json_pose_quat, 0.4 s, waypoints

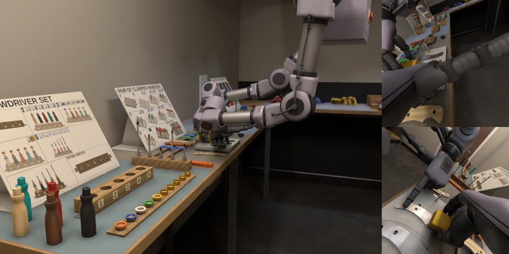R 510 -3 895, 1 0 -100, -13 99 0, 33, tips 12 21 124, 22 69 125, 5 70 125, -12 43 56, -28 40 51. L 373 68 856, -27 -5 -96, -49 86 9, 78, tips 122 -1 32, 31 -147 92, 5 -40 64, -11 -38 59, -27 -36 55. Base. Camera -133 1267 1196, 49 -86 -18, -87 -49 0
{"right": {"position": [0.510, -0.003, 0.895], "rotation": [0.004, -0.067, 0.998, 0.002], "gripper": 0.033, "thumb": [0.012, 0.021, 0.124], "index": [0.022, 0.069, 0.125], "middle": [0.005, 0.070, 0.125], "ring": [-0.012, 0.043, 0.056], "little": [-0.028, 0.040, 0.051]}, "left": {"position": [0.373, 0.068, 0.856], "rotation": [0.136, 0.260, -0.956, -0.012], "gripper": 0.078, "thumb": [0.122, -0.001, 0.032], "index": [0.031, -0.147, 0.092], "middle": [0.005, -0.040, 0.064], "ring": [-0.011, -0.038, 0.059], "little": [-0.027, -0.036, 0.055]}, "base": [0.000, 0.000, 0.000]}

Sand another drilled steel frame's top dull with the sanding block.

{"right": {"position": [0.508, -0.004, 0.888], "rotation": [0.000, -0.067, 0.998, 0.001], "gripper": 0.019, "thumb": [0.019, 0.061, 0.109], "index": [0.021, 0.049, 0.119], "middle": [0.005, 0.051, 0.117]}, "left": {"position": [0.368, 0.071, 0.850], "rotation": [0.141, 0.262, -0.954, -0.034], "gripper": 0.063, "index": [0.030, -0.137, 0.104], "ring": [-0.011, -0.037, 0.059], "little": [-0.027, -0.035, 0.055]}}
